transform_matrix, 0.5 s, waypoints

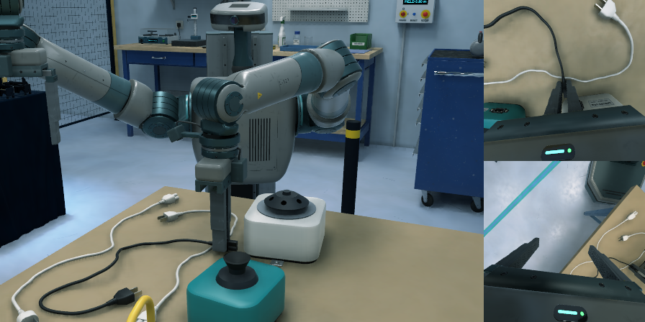R 559 -469 1035, 0 0 -100, 0 100 0, 128. L 689 -89 867, -1 0 -100, -95 33 1, 12. Base. Camera 1534 -115 1279, -95 7 -29, 7 100 0
right matrix: -1.000 0.001 -0.002 0.559 0.001 1.000 0.002 -0.469 0.002 0.002 -1.000 1.035; gripper: 0.128
left matrix: -0.326 -0.945 -0.006 0.689 -0.945 0.326 0.003 -0.089 -0.001 0.006 -1.000 0.867; gripper: 0.012
base: 0.000 0.000 0.000

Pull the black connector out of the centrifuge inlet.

right matrix: -1.000 0.001 -0.002 0.559 0.001 1.000 0.003 -0.469 0.002 0.003 -1.000 1.035
left matrix: -0.325 -0.946 -0.005 0.689 -0.946 0.325 0.003 -0.090 -0.001 0.006 -1.000 0.867; gripper: 0.000
